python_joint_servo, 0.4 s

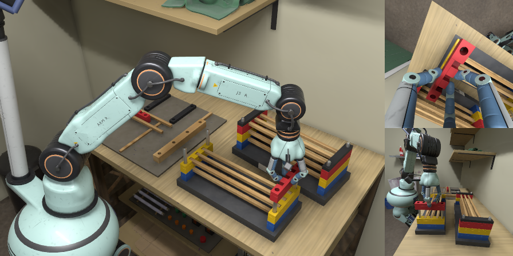R joints 54 36 66 6 69 -147, 352 -501 196, 0 -7 -100, -3 100 -7, 24, tips 0 -24 147, 14 12 145, -14 12 144. Torso joints 220. Base. Camera -426 -884 1033, 57 55 -61, 67 -74 -4
arm.servo_j([0.946, 0.627, 1.149, 0.111, 1.208, -2.572])
arm.gripper.move(0.024)
arm.move_thumb(0.000, -0.024, 0.147)
arm.move_index(0.014, 0.012, 0.145)
arm.move_middle(-0.014, 0.012, 0.144)
torso.move(0.220)
base.move(0.000, 0.000, 0.000)

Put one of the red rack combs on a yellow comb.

arm.servo_j([0.939, 0.635, 1.196, 0.113, 1.152, -2.580])
arm.gripper.move(0.009)
arm.move_thumb(0.000, -0.013, 0.143)
arm.move_index(0.010, 0.005, 0.142)
arm.move_middle(-0.010, 0.005, 0.142)
